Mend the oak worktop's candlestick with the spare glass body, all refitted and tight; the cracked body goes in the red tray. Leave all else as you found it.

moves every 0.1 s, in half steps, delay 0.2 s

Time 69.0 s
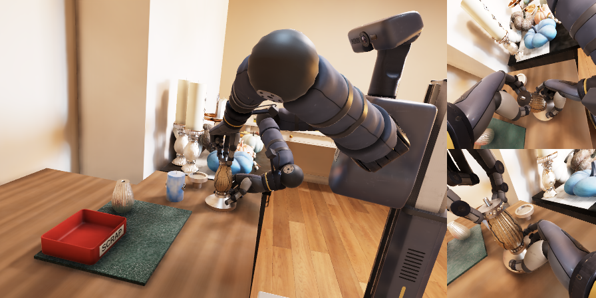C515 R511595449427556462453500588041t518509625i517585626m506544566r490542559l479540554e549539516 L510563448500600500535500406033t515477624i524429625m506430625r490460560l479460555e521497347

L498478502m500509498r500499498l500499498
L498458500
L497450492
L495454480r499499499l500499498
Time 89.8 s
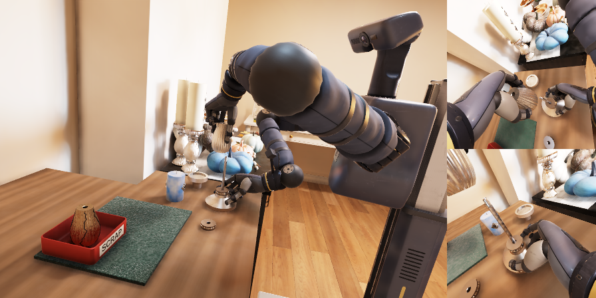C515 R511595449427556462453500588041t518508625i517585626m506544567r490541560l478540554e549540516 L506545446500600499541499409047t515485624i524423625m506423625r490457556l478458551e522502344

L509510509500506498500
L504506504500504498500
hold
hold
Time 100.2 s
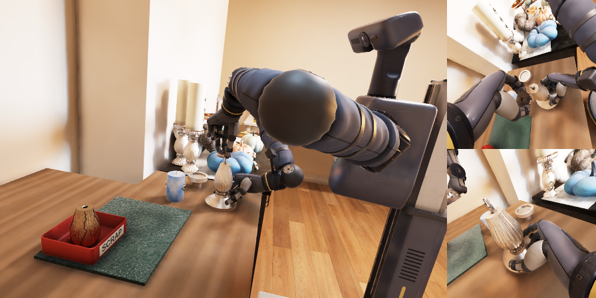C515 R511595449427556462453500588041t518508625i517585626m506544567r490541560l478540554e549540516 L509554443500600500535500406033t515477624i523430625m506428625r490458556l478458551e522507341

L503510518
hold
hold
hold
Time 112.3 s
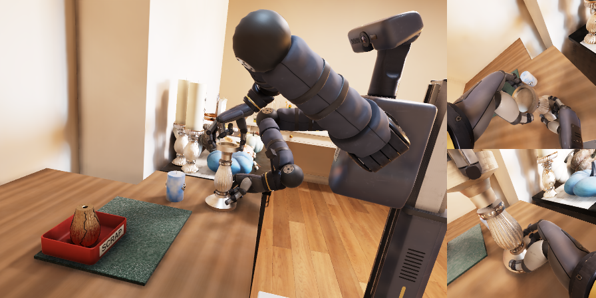C515 R511595449427556461453500588041t518508625i517585626m506544567r490541560l478540554e549539516 L509552449500600499599500485065t515495624i523415625m506415625r490457556l478458551e515488367

L502504500500598500500t500484500i499508500m500509499e517556419
L500502498500594498500t500483500i499509500m500510499
L500504498500590498500
L500504498502588498500t500481499i499511499m500512498
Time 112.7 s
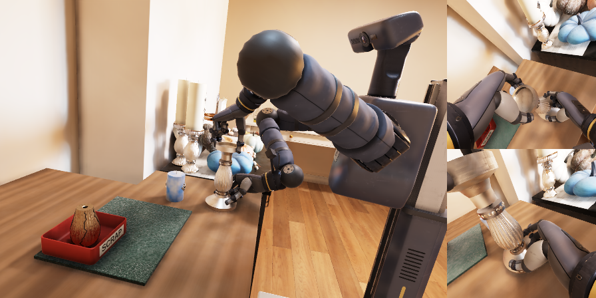C515 R511595449427556462453500588041t518508625i517585626m506544567r490541560l478540554e549539516 L510552449499600499564499423065t515495625i523414625m506415625r490457556l478458551e519500348

L498504498502588498500t500478498i499513499m500514497e488554493
L498504500500592498500t500476498i499514499m501515497e471572514
L498504498500596498500m501514498
L498504498500602498500t500478498i499512499m501513498
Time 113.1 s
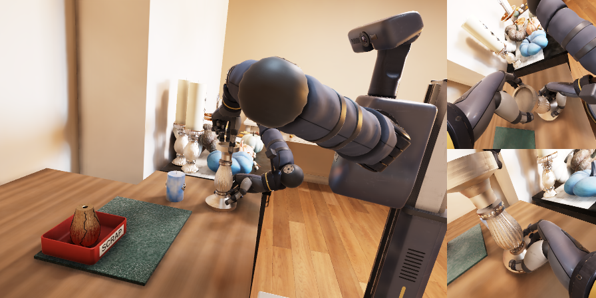C515 R511595449427556462453500588041t518508625i517585626m506544567r490541560l478540554e549540516 L510552449499600499512499401065t515494625i523415625m506415625r490457556l478458551e518508346

L498504498500606498500
Rt495507499i499494499 L496504498500608498500t499479499m500513498
L496504498500608498500t500480499i499511500m500512498
L496504500498608498500t499482499e470498592
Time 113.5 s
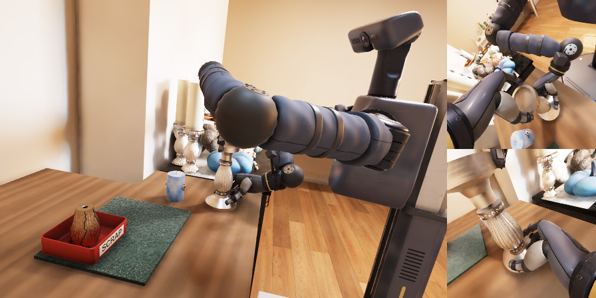C515 R511595449427556462453500588041t518508625i517584626m506544567r490541560l478540554e549540516 L510552449499600500442499418064t515494625i524415625m506415625r490457556l478458551e510517355

Rt495507500m500500499r500501499l501500499 L496504500498608500500i499510500
Rt496505500i499496500 L496504500498608500500t500481499i499511499e482494593
Rt496504500i499497500 L496504500498608500500e490474588
Rt496503500i499498500m500500501r500500501l500500501 L496504502498608500500e503436576
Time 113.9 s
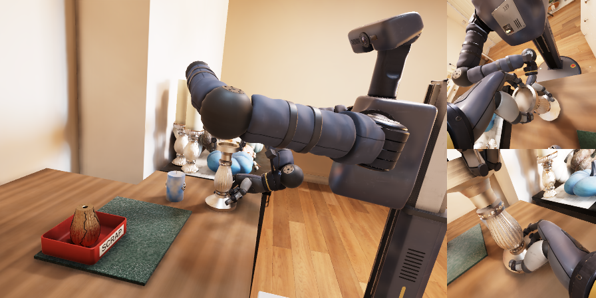C515 R511595449427556462453500588041t518508624i517585625m506544567r490542559l479540554e549540516 L510552448499600501400499494065t515494625i524414626m506415625r490457556l478458551e503518379

Rt496502500i498499500m500500502r500499502 L496504502498606500500t500484500i499509500m500510499e515406569
Rt496501500m500500503l500500502 L496504502498590500500t500494500i499503500m500504500e522408556
Ri498499500m500500503r500499502l500499502 L496504502498570500500t500501500i500499500m500499500e521432540
Rt496501500m500500503r500499502l500499502 L496504502498540500500t500502500i500498500m500498500e516458523
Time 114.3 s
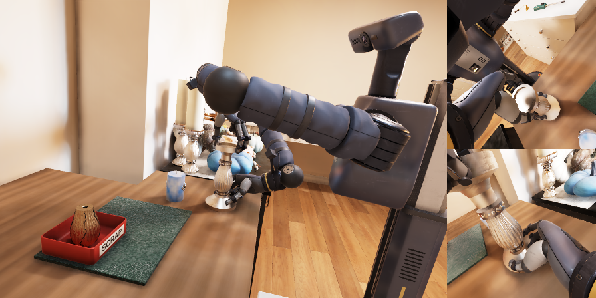C515 R511595449427556462453500588042t518508624i517585625m506544567r490542560l479540554e549540516 L510552448500600501419499559065t515494625i524414625m506415625r490457556l478458551e504507390

Rr500500502 L496504502498512500500t499503500i500497500m500497500e511474511
Rl500500501 L496502500500480500500t500504500i500497500m500497500e508480499
L498500500500454500500t500502500i500497500m500497500
Rt495503500i498498500 L498500500500428500500e502494468
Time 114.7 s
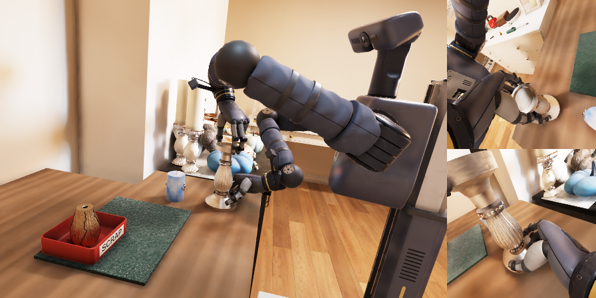C515 R511595449427556461453500588042t518507624i517585625m506544571r491541563l478539557e549540516 L510553448500600500441500581071t515497625i524411625m506411625r490457556l478458551e508495395

L498502500500408500500i500498500m500498500r500502502l500501502
Rm500500499r499500499 L498500500500396500500r500501503l500501503
Rl501500499 L500500498500394500500r500500505l501502505
L500500498500396500500t500501500r500501506l501501503e504526408
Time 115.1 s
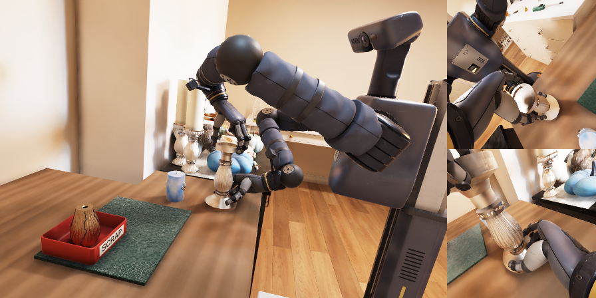C515 R511595449427556461453500588042t518507625i517585625m506544571r491541563l478539557e549540516 L509553449500600500410500544075t515499625i524408625m506408625r490458556l478458551e508495389

L500500500502396500500r500501503l501502504
Rt496503500i499497500m500500499 L500500500502396500500r500500502
Rr500500499 L500498500500396500500r500500502l500501503
L500500500500396500500
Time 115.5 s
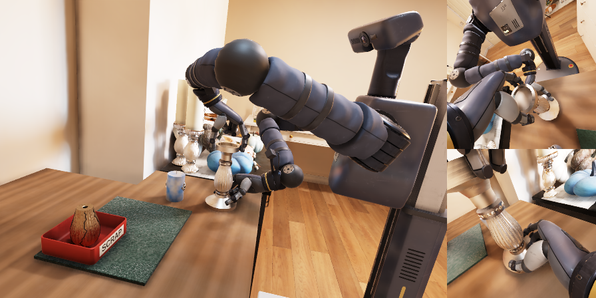C515 R511595449427556461453500588042t518508625i517585625m506544570r490541562l479539556e549540516 L510553448499600500405499468077t515499625i524408625m506408625r490459562l479460556e509499370

Rl500501499 L500500500502396500500r500500502
L500500500502402500500r500500502
L500500502502408500500e545458463
L500500502500416500500r500501501
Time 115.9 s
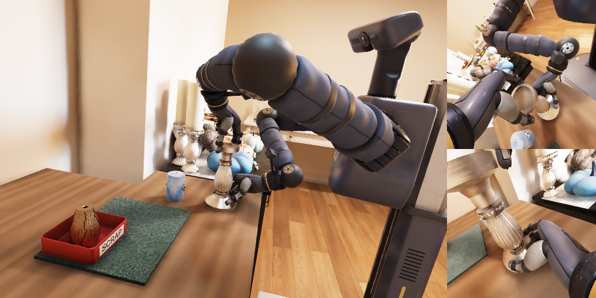C515 R511595449427556461453500588042t518508625i517585625m506544570r490541562l479540556e549540516 L510553448499600499456499410077t515500625i524407625m506408625r490459564l478461559e517498353

L500498502500424500500e544430501
L500500502500428500500
Rt495503500i498498500 L500500502500430500500e540426529
L498500502500432498500e520454527
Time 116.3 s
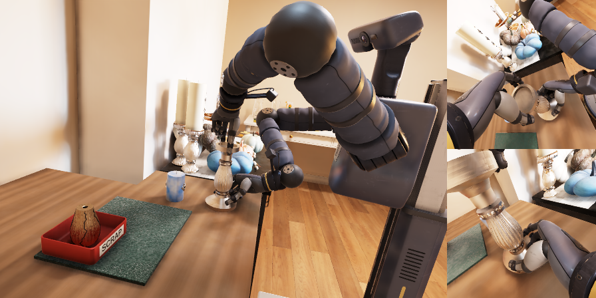C515 R511595449427556461453500588042t518508625i517585625m506544570r490541561l478540555e549540516 L510553448499600500517500401077t515500625i524407625m506408625r490460566l478461559e526486348

Rl501500501 L498500502500434498500e498482524
Ri498497500 L496502500500428500500e480498531
Rt495504500 L498502500500414500500e467502548
Ri499496500m500500499l500500499 L498500504500404500500
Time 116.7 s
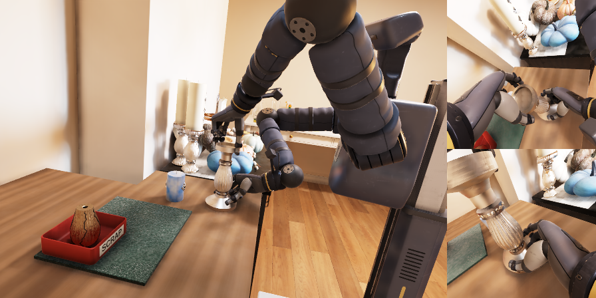C515 R511595449427556461453500588042t518508625i517585625m506544570r490541561l479540556e549540516 L510553448500600499562500422077t515500625i524407625m506408625r490460566l478461559e531476354

Rt495504500r500500499 L498500504500398500500
Rm500500499 L498500504500394500500
Rm500500499 L498500502500394500500
L498502500498400500500t500496500i499506500m500505500e511474605
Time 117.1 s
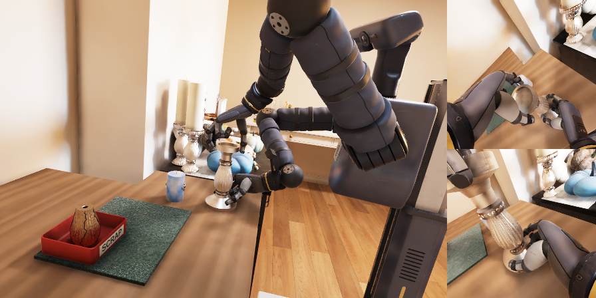C515 R511595449427556461453500588042t518508625i517585625m506544569r490541561l479540555e549539516 L510553448500600500598500479077t515500625i524407625m506408625r490460566l478461559e527471369

L500502500498418500500
L500500500500442500500i500506500m500505500
L498500500500470498500t500496500i500503500m500504500
Li500501500m500501500
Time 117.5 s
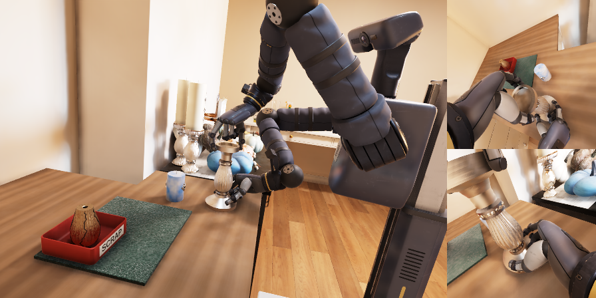C515 R511595449427556461453500588042t518508625i517585625m506544568r490541561l478540555e549540516 L510553449500600500588501548070t515497625i524412625m506411625r490460566l478461559e529466391

Lt500499500i500502500m500501500
Lt501486500i499508500m500507499r500500498l501500499
L500502500500506500500t501473498i499514500m500514498r500500497l501500497
L500502500500528500500t502466496i498517499m500517497
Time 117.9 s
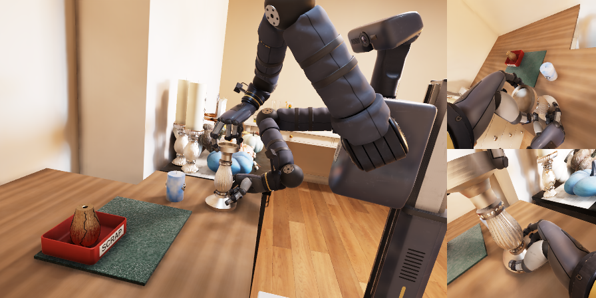C515 R511595449427556461453500588042t518508625i517585625m506544568r490541561l478540555e549540516 L509553449500600500581500559068t515496625i524413625m506412625r490460566l478461559e529466394

L500500498500552500500t501469496m500515498r500500497l501499497e501500456
L500500498500576500500t501470496m500516497r500500497l501499498
L500500498500594500500t500472496m500515497l500499498
L500500498500602500500t499473497i499515499m500514498r500500497l500500498e489538387
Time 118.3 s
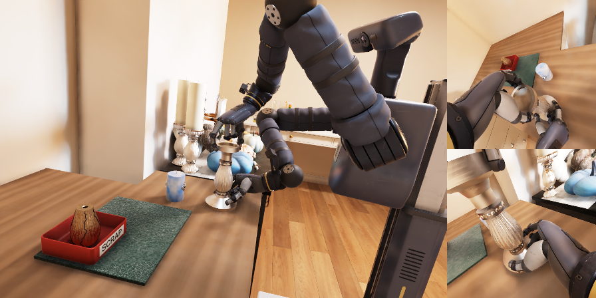C515 R511595449427556461453500588042t518508625i517585625m506544568r490541561l478540555e549540516 L510553449500600500594500535064t516493625i524415626m506414625r490460562l479461556e528467385

L500500498500602500500t499475497m500513498l500500498
L500500500500602498500t499477498i499513499m500512498r500499497l500499498
L500500498502600498500t499478498l500499498e483590391
L498500498502592500500t499479498i499512499m500511498
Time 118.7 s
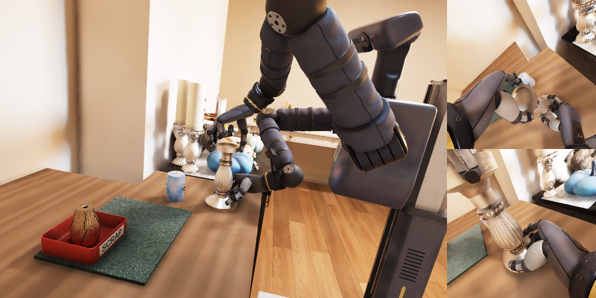C515 R511595449427556461453500588042t518508625i517585625m506544568r490541561l478540555e549540516 L510553449500600499593500463065t516494625i524415626m506413625r491460559l479460553e525477361

L498502498502586500500t499480498r499499499l500499499
Rt495505499m500500499r500501499l500500499 L498500500502582500500i499511499r499499499e491570455
L498500500502582500500t498481499m500510499e478588470
Rt495505500 L496500498500582498500t499481499i499510500r500499499e469592486
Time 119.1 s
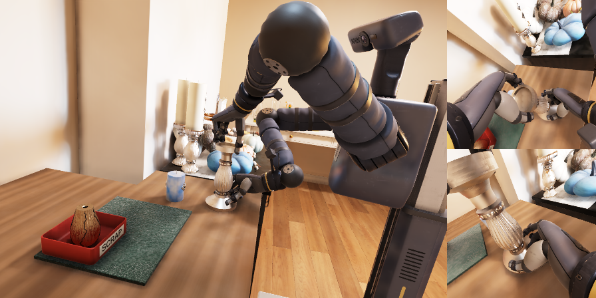C515 R511595449427556461453500588042t518507625i517585625m506544568r490541561l478540555e549540516 L510553449500600499556500417065t516494625i524415625m506413625r490459557l479459551e524490349

Rt495504500i498498500 L496500498500586498500t499482499i499509500m500509499
Rt495503500i498499500m500500501r500500501l501500501 L496500500500588498500t499483499r500498499
Rt496502500m500500502 L496500500500594500500t499482499i499511500
Ri498500500m500500503r500499502l501500502 L496502500500600500500m500510499
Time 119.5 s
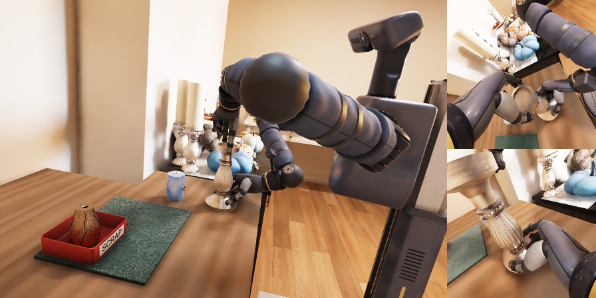C515 R511595449427556462453500588042t518507624i517585625m506544567r490542560l478540554e549540516 L510553448499600499498499400065t515494625i524414625m507413625r490458556l478458551e518506346

Rt496501500m500500503r500499502 L496502500500602498500
Rt496502500r500499502l500499502 L496500502500602498500t499480498m500511498e461514582
Rt496503500i499498500 L496500502500602498500i499512499
Rt496505500i499497500m500500499l501500500 L496500502500602500500t499479498e470502594
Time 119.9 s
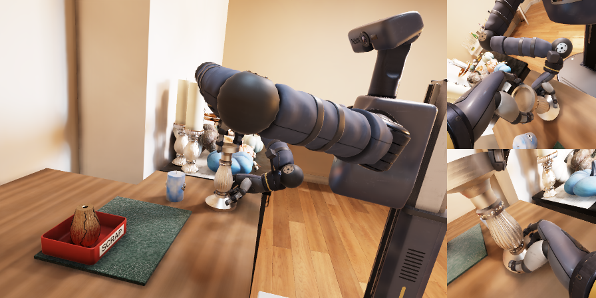C515 R511595449427556462453500588042t518507624i517585625m506544570r490541562l479540556e549540516 L510553448499600500433499426065t515494625i524414626m507413625r490457556l478458551e510512357

Rr500501499l500501499 L498500502498602500500t499480499
Rt495504500m500500498r500501498l500501498 L498500502498602500500t499481499i499511499m499510499e484494589
L498500504498604500500t499482499i499510499e492480584
L498500504498602500500t499486500i499507500m500507500e503454574
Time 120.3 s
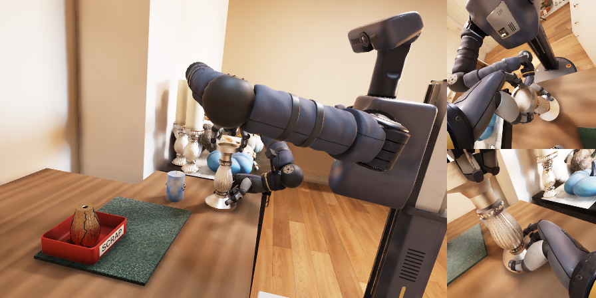C515 R511595449427556462453500588042t518508625i517585625m506544570r490541563l479540557e549540516 L510553448500600501400500492065t515494624i525415625m507413625r490457556l478458551e504513375

L498500504498586500500t500495500i500503500m500503500e510446557
Rt495503500 L498500502498564500500t500501500i500499500m501500500e511454541
L498500502500538500500t500502500i500498500m500498500e511464523
L498500502500512500500t499503500i500497500m500497500
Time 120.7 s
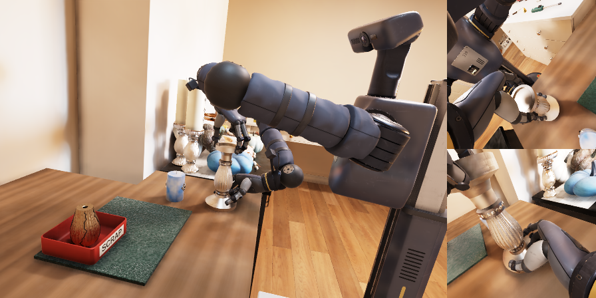C515 R511595449427556462453500588042t518508625i517585625m506544569r490541561l478540555e549540516 L510553448500600500423500564066t516495625i525414625m506413626r490457556l478458551e505504391

L498500502500480500500t499504500i500497500m500496500e504488494
L498502500500454500500t499503500i500495500m500496500r500500503l500500502
L498500500500426500500i499496500r500502506l500501503e501498458
L500500498500406500500r500501504l501502506
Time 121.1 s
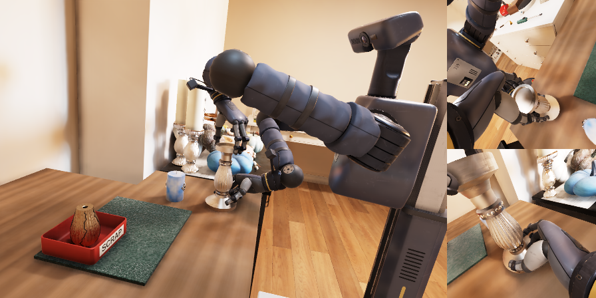C515 R511595449427556461453500588042t518507625i517585625m506544569r490541561l478540555e549540516 L510553448500600500426500567073t516498625i525411625m507410626r490457556l478458551e506501392

L500500498500396500500r500502505l500501504
Rt495504500 L500500500500394500500t500499500r500501504l500500503
L498500500500394498500r500502503l500500502e522498409
L498500500502394498500r500500502
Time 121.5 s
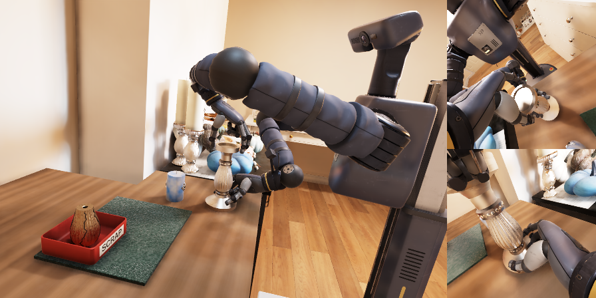C515 R511595449427556461453500588042t518507625i517585625m506544569r490541561l478540555e549540516 L510553448499600500400499509078t515500624i524407625m507407626r490458561l479460556e506501380

Ri498497500m500500499 L500500500502394500500r500500502e538488406
Rt495505500r500500499 L500500500500394502500l500500501
L500500500500394500500e547476427
Ri499496500 L500500502502396500500l500501501
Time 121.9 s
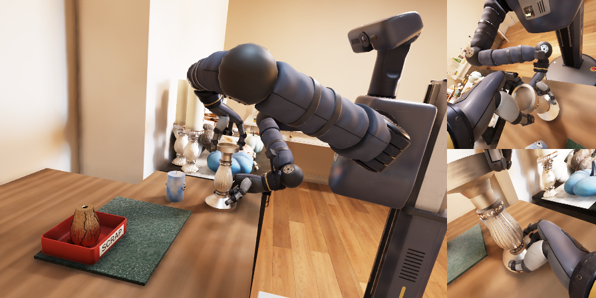C515 R511595449427556461453500588042t518508625i517585625m506544568r490541561l478540555e549540516 L510553448500600500430500428077t515499624i524407625m507407626r490459565l478460558e514499357

Rt495505500i499495500m500500499l501500499 L500500502502406500500e549452461
Rr500501499 L500500502502416500500
Rt495506500 L500500502500422500500l501500500
Rm500500499 L500500502500428500500e547416523
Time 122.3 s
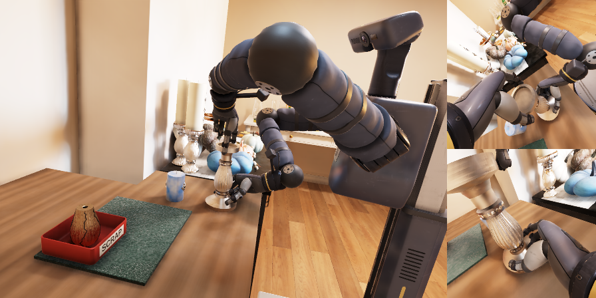C515 R511595449427556461453500588042t518508625i517585625m506544567r490541560l479540555e549540516 L510553448500600500496500400077t515499624i524407625m507407626r490460566l478461559e524490348

L500500500500432500500e542424531
L500500500500434500500e522452530
Rr500500499l500501499 L498500500500432500500e500482528
L496500502500426500500e482498533
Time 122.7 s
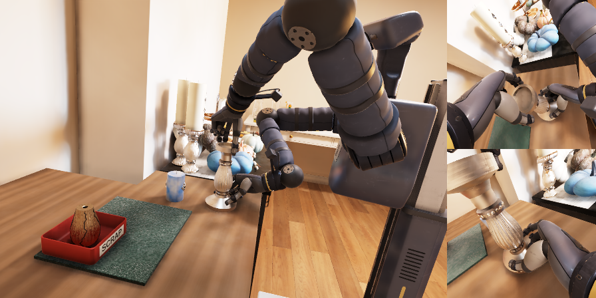C515 R511595449427556461453500588041t518508625i517585625m506544566r490542560l479540554e549540516 L510553448499600500542500409077t515499624i524407625m507407626r490459566l479461559e531477352

L496500502500420500500e467506544
Ri499494500 L498500504500410500500e465494568
Rm500501499 L498500504500400498500
L498502504500394498500e504452617
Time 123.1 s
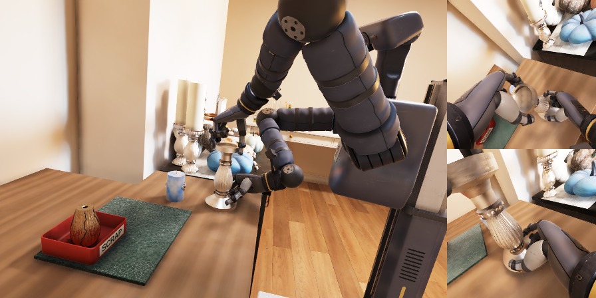C515 R511595449427556461453500588041t518508625i517585625m506544566r490542559l479541553e549540516 L510553448499600500583500444077t515499624i524407625m507407626r490459566l479461559e529476359

L498502502500392500500
L498500500498392500500
L498500500498398500500t500495500i500505500m500505500e509482599
L498502500500416500500
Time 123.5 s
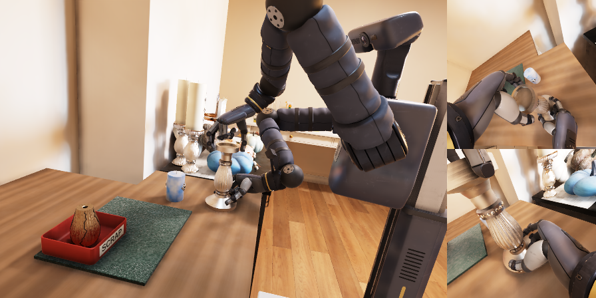C515 R511595449427556461453500588042t518508625i518585626m506545565r490542559l479541553e549540516 L510553448500600500599500516077t515499624i524407625m507407626r490459566l479461559e527468381

L500502500500438500500i500505500m500505500
L500502500500468498500t500499500i500501500m499500500
L498500500500490498500t501490500i500505500m500505499r500500499l500500499
Lt501477498i499511500m500511498r500500497l500500497
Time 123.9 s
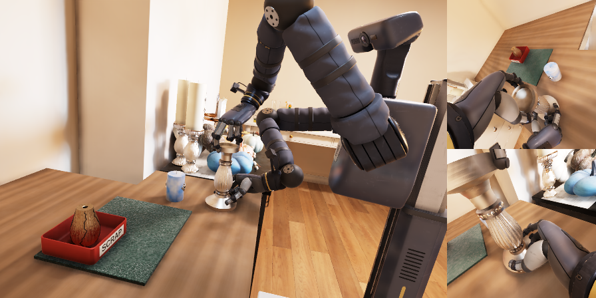C515 R511595449427556461453500588042t518508625i518585626m506545565r490542559l479541553e549540516 L510553448499600500570501571069t515496624i524412625m507411626r490459566l479461559e529466397

Lt502466495i499517499m500517497
L498500500500506500500t502469496i498515499m500515498r500500497
Rt495507499m500500499r499500499l500500499 L498500500500526500500i498516499m500516498r500500497l501499498
L498500500500552500500t501474497i499514499m500514498l501499498
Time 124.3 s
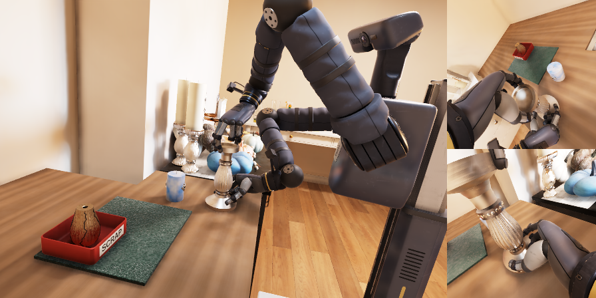C515 R511595449427556461453500588042t518508625i518585626m506545565r490542559l479541553e549540516 L510553448500600500567500574065t515493624i524413625m506413625r490460564l479461557e528466398

L498500500500580500500t501477498i499512500m500511499r500500497l501499498e500500438
Rt495505500i498495500 L496500500500598500500t501480499i499510500m500510499r500500497l500500498
Rt495503500i498497500m500499502r500500501l500500501 L498500500500606500500t501482499i499509500m500509499l500500498e491524395
Rt495502500i498498500m500499503r500500502l501499502 L498500500500606500500t500483499m500508499r500499497l500500498
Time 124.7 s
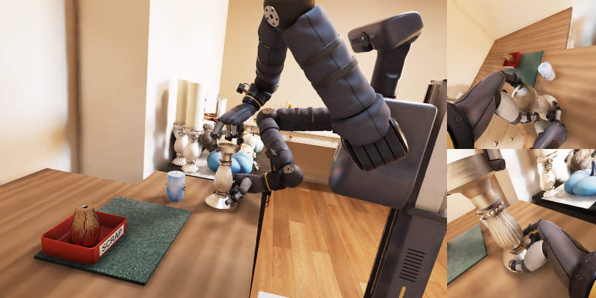C515 R511595449427556461453500588042t518508624i518585626m506545565r490542558l478541553e549540516 L510553448500600500589500546065t515493625i524414625m506413625r490460561l479460555e528466390

Ri498499500m500499504r500499503l501499503 L500502500500606500500t500481499m500509499l500499498e490554381
Rt496502500m500500503r500499503 L500502500502606500500t500480499i499510500
Ri498498500 L500500500502598500500e499566402
Rt495504500i498496500 L498500500500590500500t500479498r499499499l500499499
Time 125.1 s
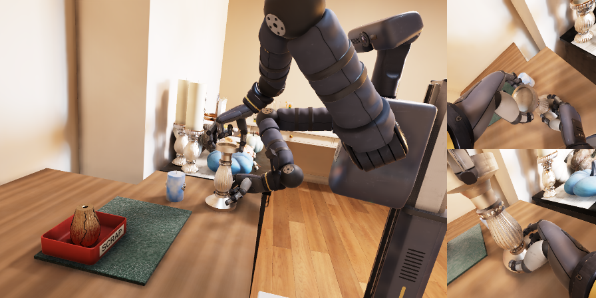C515 R511595449427556462453500588042t518508624i517585626m506544567r490541560l479540554e549540516 L510553448500600499595500469065t515494625i524414626m506414625r490459557l479459552e526474366

Rt496505500i499495500m500500499r500500499 L498502502500584500500t500479498i499511499m501511498e490570443
Rt496506500r500501498l500500499 L498502502500582500500t500477498i499512499r499499499e475592454
Rm500500498 L498500500500582498500r500499499e472590472
Rt495505500l500500498 L498502498500584498500t501478498i499510499
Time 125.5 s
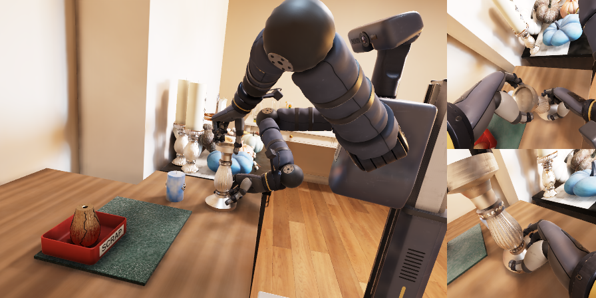C515 R511595449427556462453500588042t518508625i517585626m506544569r490541561l479540556e549540516 L510553449499600499547500412065t515494624i524414625m506414625r490458556l478458551e523494347

L498502500502584500500t501479498m500510498r500499500
L498500500502586500500t501480499i498510500m500510499
L498500500500594500500t500481499m500509499e465524542
L498502500500602500500t500482499i499509500
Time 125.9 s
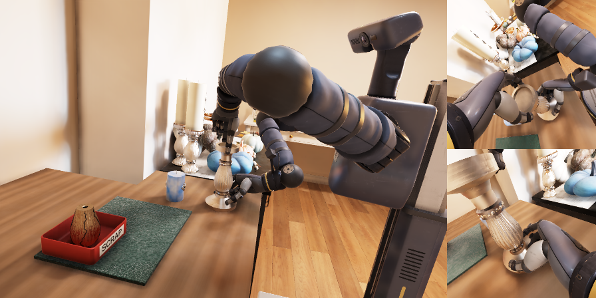C515 R511595449427556462453500588042t518508625i517585626m506544567r490542560l478540554e549540516 L510553448499600500488500401065t515493625i524414625m506413625r490457556l478458551e517506348

L498502500500606500500t500481498i499511499m501511498e457514577
L498502500498608498500t500479498i499512499
L500502500498608500500e464506594
L498500500500608500500t500481499
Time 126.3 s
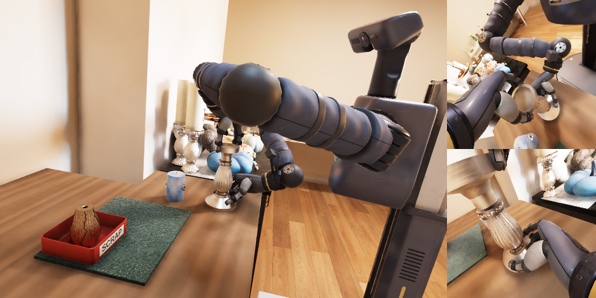C515 R511595449427556462453500588042t518508625i517585626m506544567r490542560l478540554e549540516 L510553448499600501430500428065t515493625i524413625m506413625r490457556l478458551e511509357

L498500500500608500500t500482499i498510500m500510499e478500595
L498502500498608500500
L498502502498608500500e494482584
L498500502498600500500t501489500i500506500m500506500e507452571
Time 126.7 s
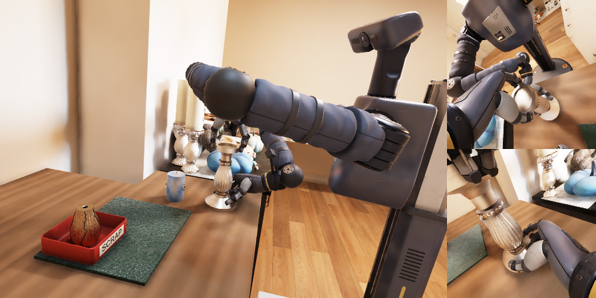C515 R511595449427556462453500588042t518508625i517585626m506544567r490542560l478540554e549540516 L510553448500600501400500500065t514493625i524413625m506413625r490457556l478458551e504510377

L498500502500580500500t500498500i500501500m500501500e517436551
L498500500500556500500t500501500i500499500m500499500e518446533
L498500500500528500500t499502500i500498500m500498500
L498500500498500500500t499503500i500497500m501497500
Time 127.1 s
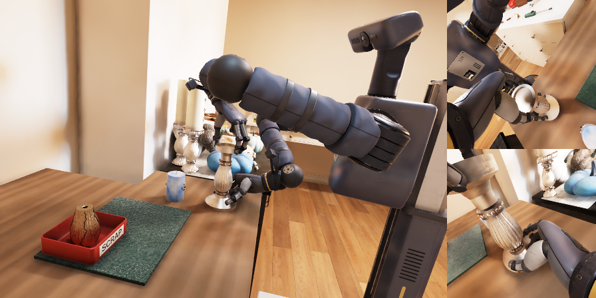C515 R511595449427556462453500588042t518508625i517585626m506544567r490542560l478540554e549540516 L510553448500600501425500566066t515494625i524413625m506412626r490457556l478458551e505502392

L498502500500470500500t500504500i500495500m501496500r500501501l500501501e501496488
L498502500500442500500i500496500r500501502
L500500498500416500500i500498500m500498500r500502506l501502505
L500500498500400500500r500501504l501501503
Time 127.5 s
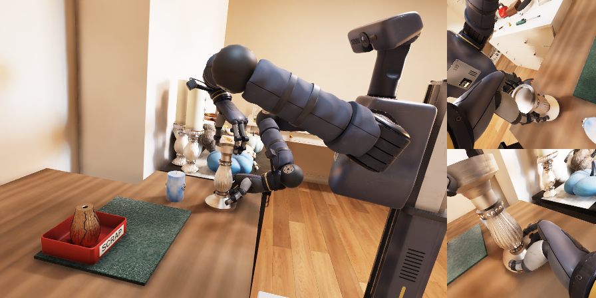C515 R511595449427556461453500588042t518508625i517585626m506544567r490542560l478540554e549540516 L509553448500600500427500568073t514497625i524409625m507409626r490457556l478458551e507499393

L498500498500396500500r500501507l501501506e507504420
L498500500500396500500l500501504
L500500502502394500500l500501504e522496409
L500500500502394500500r500500502e532488408
